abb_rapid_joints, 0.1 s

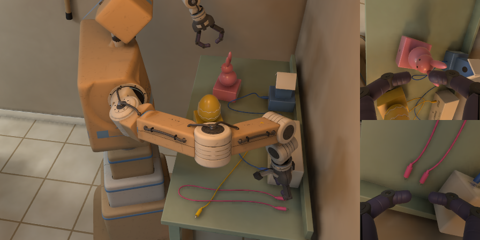R joints 113 51 -120 78 -68 13 27, 484 -440 89, 19 5 -98, -3 100 5, 22, tips 0 -19 130, 0 19 130. L joints 140 37 -111 123 -70 12 -12, 420 227 241, 42 -7 -91, 90 -12 42, 23, tips 0 20 130, 0 -20 130. Torso joints 441. Base. Camera 55 -1064 1056, 12 72 -68, 98 -18 -2
T_ROB_R: MoveAbsJ [113.2,50.8,-119.6,78.0,-68.4,13.2,26.7], vmax, fine, tool0;
T_ROB_R: g_MoveTo 21.7;
T_ROB_R: Set_thumb [0.0,-19.5,130.1];
T_ROB_R: Set_index [0.0,18.8,130.2];
T_ROB_L: MoveAbsJ [139.8,36.5,-111.3,122.6,-70.2,11.7,-11.7], vmax, fine, tool0;
T_ROB_L: g_MoveTo 22.6;
T_ROB_L: Set_thumb [0.0,19.6,129.8];
T_ROB_L: Set_index [0.0,-19.6,130.1];
Set_torso [441.2];
Set_base [0.0,0.0,0.0];

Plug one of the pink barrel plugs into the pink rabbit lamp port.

T_ROB_R: MoveAbsJ [107.8,43.1,-121.0,58.0,-72.0,23.9,30.2], vmax, fine, tool0;
T_ROB_R: g_MoveTo 21.6;
T_ROB_R: Set_thumb [0.0,-19.6,130.2];
T_ROB_R: Set_index [0.0,19.0,130.3];
T_ROB_L: Set_thumb [0.0,19.9,129.2];
T_ROB_L: Set_index [0.0,-19.9,130.1];
